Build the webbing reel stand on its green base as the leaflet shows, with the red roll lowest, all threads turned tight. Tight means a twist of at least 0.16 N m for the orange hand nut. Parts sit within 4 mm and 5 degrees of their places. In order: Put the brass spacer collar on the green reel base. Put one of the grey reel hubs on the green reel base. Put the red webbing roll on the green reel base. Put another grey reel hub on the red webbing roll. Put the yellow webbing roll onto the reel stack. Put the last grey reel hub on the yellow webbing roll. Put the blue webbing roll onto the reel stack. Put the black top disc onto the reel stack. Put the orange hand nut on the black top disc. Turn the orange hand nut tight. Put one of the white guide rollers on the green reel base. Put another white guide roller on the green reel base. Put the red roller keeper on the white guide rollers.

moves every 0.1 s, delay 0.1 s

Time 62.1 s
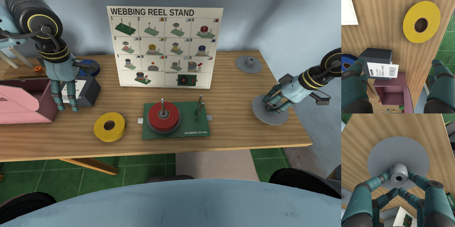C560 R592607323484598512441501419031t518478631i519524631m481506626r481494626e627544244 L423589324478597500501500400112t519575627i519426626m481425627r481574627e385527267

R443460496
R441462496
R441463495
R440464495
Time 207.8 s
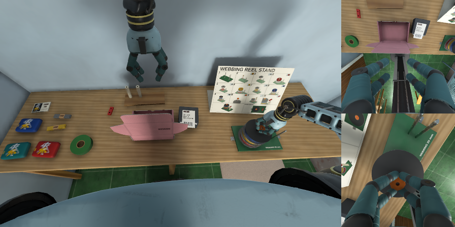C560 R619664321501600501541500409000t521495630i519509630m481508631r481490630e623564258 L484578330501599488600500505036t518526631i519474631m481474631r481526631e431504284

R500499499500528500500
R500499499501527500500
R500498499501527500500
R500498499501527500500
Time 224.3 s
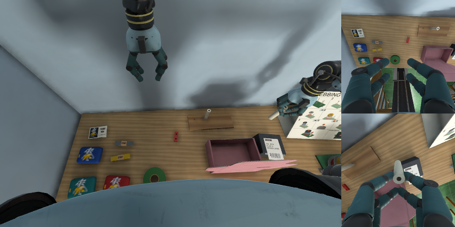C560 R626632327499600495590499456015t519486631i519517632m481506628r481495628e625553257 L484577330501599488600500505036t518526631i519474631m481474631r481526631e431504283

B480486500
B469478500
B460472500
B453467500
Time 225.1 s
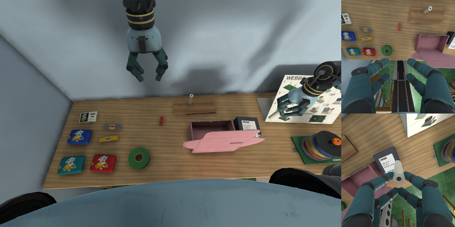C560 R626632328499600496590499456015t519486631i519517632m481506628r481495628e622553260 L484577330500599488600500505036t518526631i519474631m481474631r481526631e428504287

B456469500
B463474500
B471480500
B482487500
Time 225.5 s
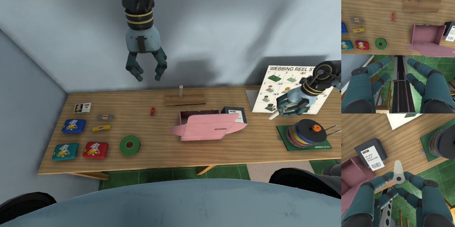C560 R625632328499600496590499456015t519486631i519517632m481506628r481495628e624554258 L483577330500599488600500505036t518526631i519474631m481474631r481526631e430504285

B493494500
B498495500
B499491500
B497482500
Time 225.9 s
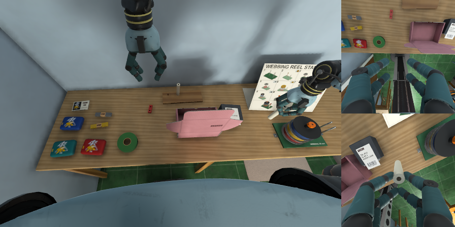C560 R626632328500600496590498456015t519486631i519517632m481506628r481495628e625554257 L484578330501599488600500505036t518526631i519474631m481474631r481526631e430504284

B495474500
B493467500
B492461500
B491456500
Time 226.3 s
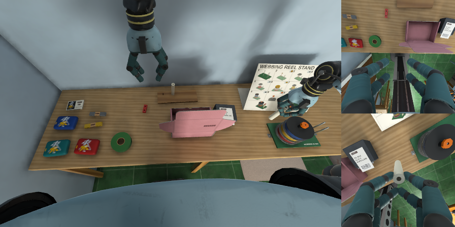C560 R627632327500600496590498456015t519486631i519517632m481506628r481495628e624553257 L485577329501599488600500505036t518526631i519474631m481474631r481526631e429504284

B490452500
B490448500
B489445500
B489444500
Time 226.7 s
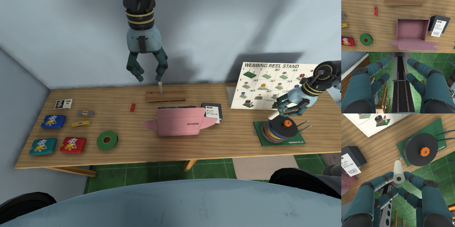C560 R626632327499600495590498456015t519486631i519517632m481506628r481495628e623554257 L484578330501599487600500505036t518526631i519474631m481474631r481526631e429504284

B488443500
B489443500
B489445500
B490448500
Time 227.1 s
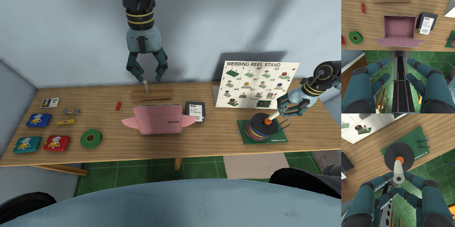C560 R626632328499600496590499456015t519486631i519517632m481506628r481495628e621553257 L484577330500599488600500505036t518526631i519474631m481474631r481526631e427504284

B490451500
B491455500
B492461500
B494467500
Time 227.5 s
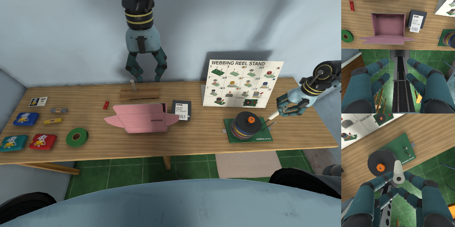C560 R626632328499600495590499456015t519486631i519517632m481506628r481495628e622554257 L484578330500599488600500505036t518526631i519474631m481474631r481526631e428504284

B495474500
R497498499 B496481500
B498488500
hold
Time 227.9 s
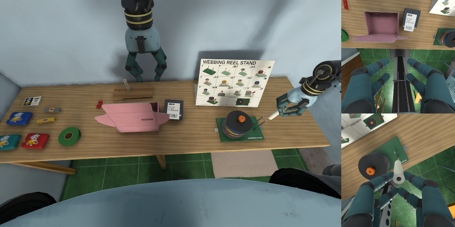C560 R625632328499600495590499456015t519486631i519517632m481506628r481495628e623554257 L483577330500599488600500505036t518526631i519474631m481474631r481526631e428504284

hold
hold
hold
hold
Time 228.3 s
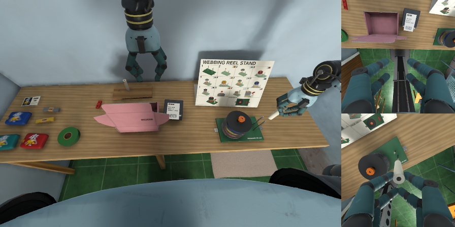C560 R626632327500600495590498456015t519486631i519517632m481506628r481495628e625553256 L484578330501599488600500505036t518526631i519474631m481474631r481526631e431504283

hold
hold
hold
hold
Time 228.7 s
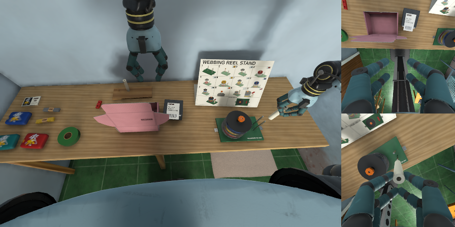C560 R626632327499600495590499456015t519486631i519517632m481506628r481495628e625553257 L484577330500599488600500505036t518526631i519474631m481474631r481526631e430504284

R498507500
R498516501500500499500
R499524501499500499500
R499524501
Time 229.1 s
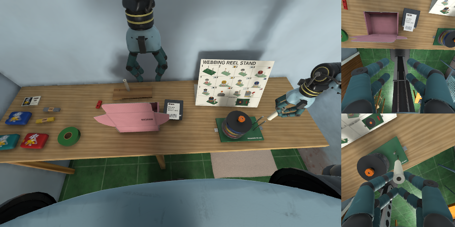C560 R626635328500600495590498456015t519486631i519517632m481506628r481495628e625554258 L484577330501599488600500505036t518526631i519474631m481474631r481526631e431504284

R499517500
R498508500
hold
hold
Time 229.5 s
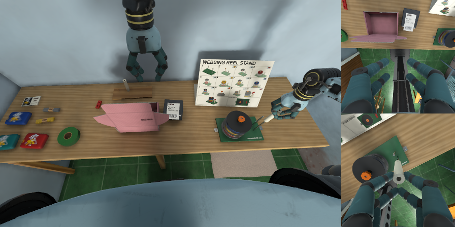C560 R626641328500600494590498456015t519486631i519517632m481506628r481495628e624558260 L484578330500599488600500505036t518526631i519474631m481474631r481526631e431504283

hold
Rt500515494i500472485
R500500499
R500502499
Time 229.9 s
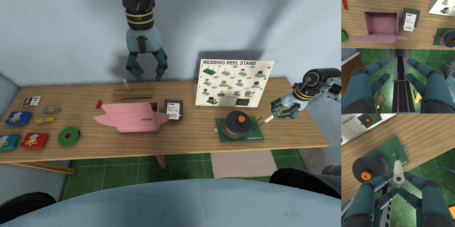C560 R626641328500600495590497456015t519486631i519516631m481506628r481495628e624558260 L484577330501599488600500505036t518526631i519474631m481474631r481526631e431504283

R500503498500499499500
R500504498
R499504498
R499505499
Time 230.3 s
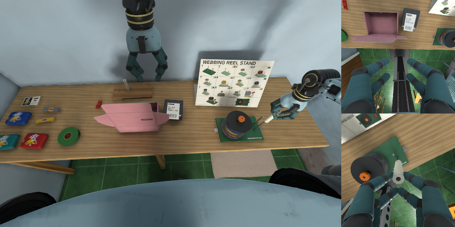C560 R626642328501600494590497457015t519485631i519516631m481506628r481495628e624558260 L484577330501599488600500505036t518526631i519474631m481474631r481526631e431504283

R499505499
R499505499
R499505499
R499499499
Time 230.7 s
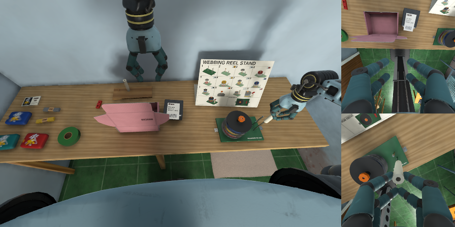C560 R627644329501600495590497457014t519485631i519516631m481506628r481495628e624559261 L484577330501599488600500505036t518526631i519474631m481474631r481526631e431504284

hold
hold
hold
hold
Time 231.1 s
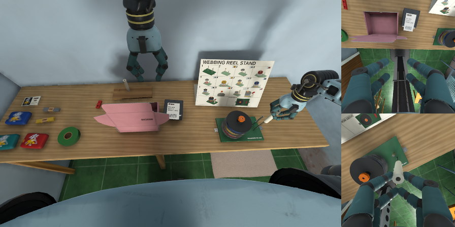C560 R627643329501600495590497457015t519485631i519516631m481506628r481495628e624559261 L484578330500599488600500505036t518526631i519474631m481474631r481526631e431504284

hold
hold
hold
hold
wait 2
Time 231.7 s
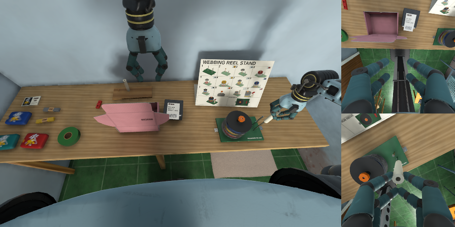C560 R626643329501600495590497457015t519485631i519516631m481506628r481495628e624559261 L484577330501599488600500505036t518526631i519474631m481474631r481526631e431504284

hold
R499499498501501502500
R500497498502501504500
R501499498
R500502498
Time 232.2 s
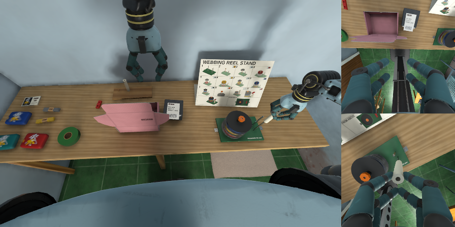C560 R626643328498600496590499456015t519485631i519516631m481506628r481495628e624558260 L484577330501599488600500505036t518526631i519474631m481474631r481526631e431504283

R500505498
R499506498
hold
hold
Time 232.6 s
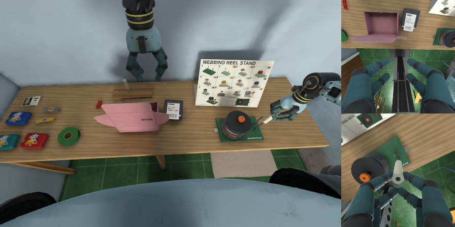C560 R627645328497600496590501456015t519485631i519516631m481506628r481495628e624558260 L484577330501599488600500505036t518526631i519474631m481474631r481526631e431504283

R499500499
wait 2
Rt500517493i500474487
R499503499
R499514498
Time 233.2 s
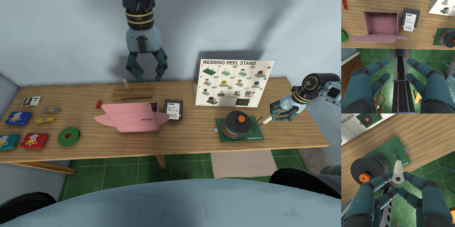C560 R627645328497600496590501456015t519485631i519516631m481506628r481495628e624559260 L484577330501599488600500505036t518526631i519474631m481474631r481526631e431504283

R499526498
R499534498
R499538499
R499539499
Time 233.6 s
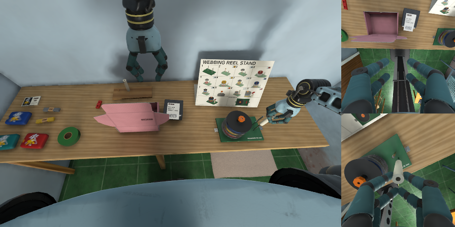C560 R627654328497600496590501456015t519485631i519516631m481506628r481495628e622562262 L484577330501599488600500505036t518526631i519474631m481474631r481526631e431504283

R499539499
R499539498
R499536498
R499530498
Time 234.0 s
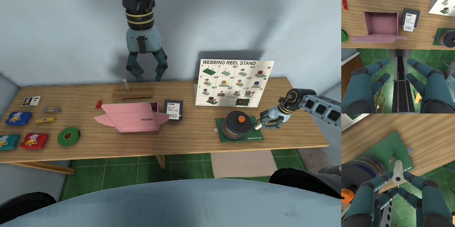C560 R627667328497600496590501456015t519485631i519516631m481506628r481495628e619570266 L484577330501599488600500505036t518526631i519474631m481474631r481526631e431504283

R499522498t500510496i500483493m500491495r500509495
Rt500502499i500497499m500498499r500502499
Rt500498500i500502500m500502500r500498500
Rt500497500i500504500m500504500r500496500
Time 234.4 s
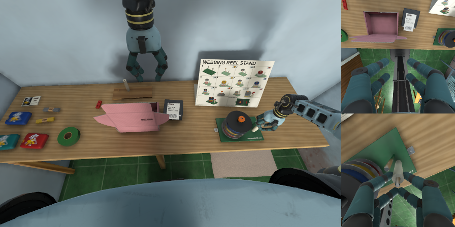C560 R627674328497600496590501456017t519484631i519517631m481506628r481494628e616575268 L484577330501599488600500505036t518526631i519474631m481474631r481526631e431504283

R499500498500500500500t500493500i500508500m500510501r500490501
R499500499t500491500i500509500m500513502r500487502
Rt500495500i500504500m500512502r500488502
Rm500508502r500491502
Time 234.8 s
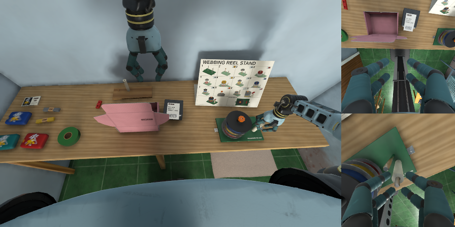C560 R627675328497600496590501456032t519476631i519524631m481516629r481484629e616575269 L484577330501599488600500505036t518526631i519474631m481474631r481526631e431504283

Rm500505501
Rr500497501
hold
hold
R499484499500505500500r500499500 L484502501501501500500e486506502
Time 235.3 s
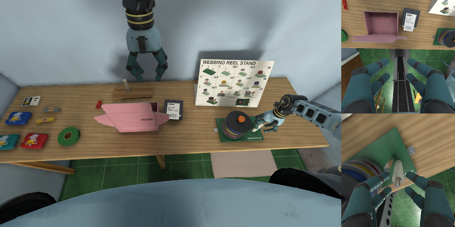C560 R627675328497600496590501456032t519476631i519524631m481523631r481478631e616575269 L484577330501599488600500505036t518526631i519474631m481474631r481526631e431504283

R499469500499510501500t500499500i500501500m500503501r500497500 L468504503502502500500e473508500
R495456503498516501500 L449506506503503500500e457512497
R488451505497521502500 L436508507504504500500e450516494
R480456508497523502500i500501500m500501500 L429509508504505500500e445522492
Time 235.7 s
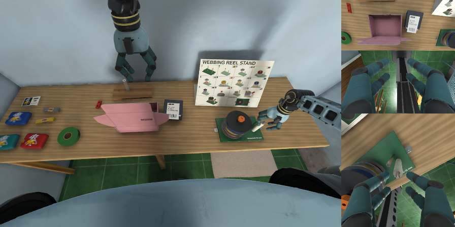C560 R626666329496600495584501446034t519475631i519525631m481525631r481475631e618571267 L473579331500599490600500503036t518526631i519474631m481474631r481526631e423506283

R472464511497524502500 L427510508504505500500e447524488
R464476515497524502500 L427510509504505501500e450527486
R457486517497524502500 L428510509504505501500e454527483
R451493519498524503500 L428510509504505501500e457530482
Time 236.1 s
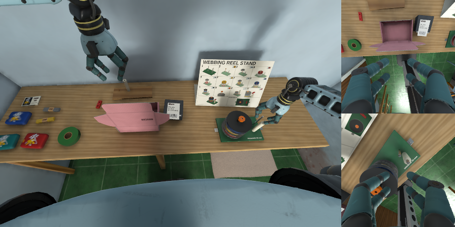C560 R617654333492600494566500425035t519475631i519525631m481525631r481475631e620567266 L451582335501600494600499497036t518526631i519474631m481474631r481526631e405513279

R448496519498524503500 L429510509504505500500
R447497519499524503500 L435509508504504501500
R446498518498525503500 L446507506503503501500
R447499518499525503500 L465504503502502501500
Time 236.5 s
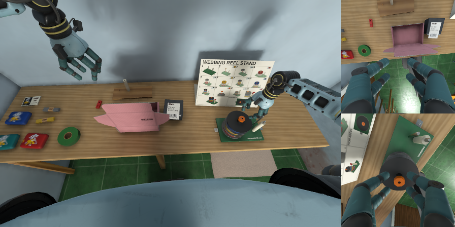C560 R601653340488599494543500410035t519475631i519525631m481525631r481475631e617570271 L429585338501600499600499492036t518526631i519474631m481474631r481526631e392522273

R447499518499525504500
R447500517499524504500
R448500517500524504500
R447500517500524503500
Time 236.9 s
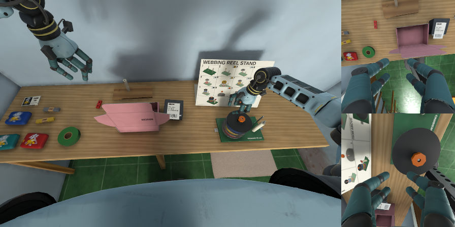C560 R583653346483599497516500401035t519475631i519525631m481525631r481475631e613574277 L422586339500600500600500491036t518526631i519474631m481474631r481526631e389524270

R447500517500524503500
R446500517500525504500 L499500498
R447501517500525504500
R447502518501525504500
